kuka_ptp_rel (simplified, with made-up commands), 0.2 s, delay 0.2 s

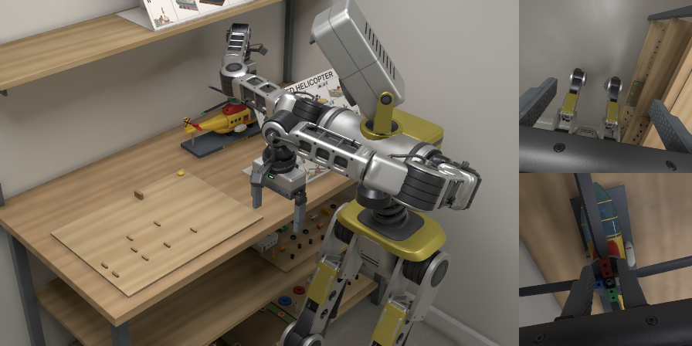R joints 119 91 53 50 96 95 43, -186 -720 161, -2 -2 -100, 7 100 -2, 28. L joints 119 13 -90 85 117 -98 74, 403 2 322, 0 0 -100, 0 -100 0, 110. Torso joints 384. Base. Camera 1305 817 1200, -61 -59 -54, -70 71 2

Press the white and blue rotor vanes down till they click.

R: PTP_REL {A1 0.60, A2 -0.90, A3 0.76, A4 0.55, A5 -1.16, A6 -0.34, A7 0.15}
L: PTP_REL {A1 0.08, A2 0.07, A3 0.05, A4 0.19, A5 0.04, A6 0.01, A7 0.14}
